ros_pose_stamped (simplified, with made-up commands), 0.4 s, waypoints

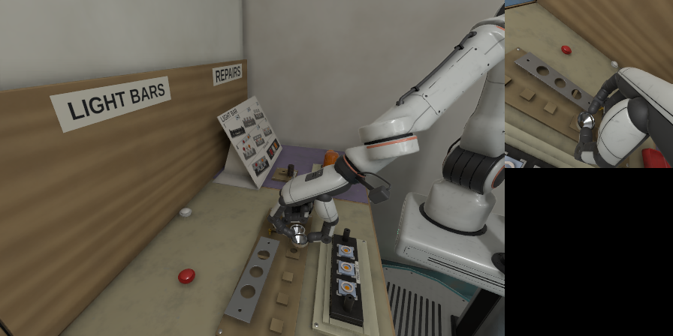R 389 432 64, 0 1 -100, 96 26 0, 17, tips 24 39 154, 25 91 157, 9 64 91, -14 60 81, -31 59 74. Base. Camera 239 851 471, 50 -74 -45, -83 -56 0
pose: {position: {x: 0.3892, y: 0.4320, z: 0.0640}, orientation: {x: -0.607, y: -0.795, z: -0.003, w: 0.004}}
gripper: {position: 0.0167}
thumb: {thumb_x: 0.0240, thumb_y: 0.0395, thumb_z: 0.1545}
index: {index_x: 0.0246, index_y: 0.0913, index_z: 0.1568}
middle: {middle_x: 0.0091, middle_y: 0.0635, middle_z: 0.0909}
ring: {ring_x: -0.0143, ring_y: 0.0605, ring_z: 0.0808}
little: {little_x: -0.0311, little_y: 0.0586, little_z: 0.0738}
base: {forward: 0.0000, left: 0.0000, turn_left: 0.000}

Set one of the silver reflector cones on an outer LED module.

pose: {position: {x: 0.3082, y: 0.4615, z: 0.0877}, orientation: {x: -0.607, y: -0.795, z: 0.000, w: 0.004}}
gripper: {position: 0.0017}
thumb: {thumb_x: 0.0243, thumb_y: 0.0436, thumb_z: 0.1531}
index: {index_x: 0.0250, index_y: 0.0871, index_z: 0.1551}
middle: {middle_x: 0.0091, middle_y: 0.0635, middle_z: 0.0898}
ring: {ring_x: -0.0144, ring_y: 0.0606, ring_z: 0.0804}
little: {little_x: -0.0309, little_y: 0.0595, little_z: 0.0726}
base: {forward: 0.0000, left: 0.0001, turn_left: 0.000}
